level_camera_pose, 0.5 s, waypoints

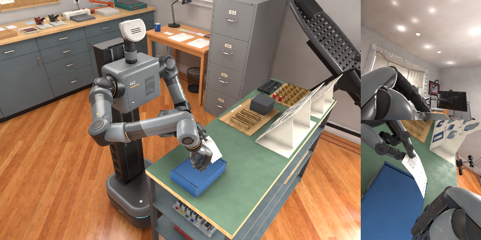R 78 775 740, -17 98 -11, 83 20 52, 0, tips 17 41 123, 24 52 124, 6 50 124, -13 52 121. L 123 766 894, 70 31 -64, -61 72 -32, 0, tips 16 -41 123, 24 -51 125, 6 -44 65, -13 -42 58. Base. Camera 1786, 1 59 81, 100 -1 0
R519694435483598489583520552000t500500500i500500500m500500500r500500500 L531692473570531436439572468000t500500500i500500500m500500500r500500500 B500500500

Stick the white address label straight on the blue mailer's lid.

R519694435483598489583520552001t501502499i500498500 L519694462570532436437571467000t502492497i499508497m500499498r500499499
